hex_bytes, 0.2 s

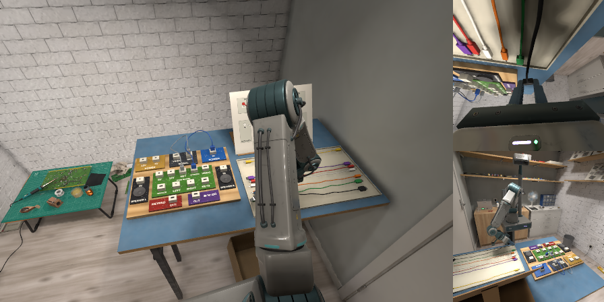R 123 680 487, -68 71 -16, 37 14 -92, 20. Base. Head -16 43. Camera 1550, 0 68 73, 100 0 0

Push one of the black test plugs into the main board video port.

75C74F7FB7CD91168FFFF800800800800800
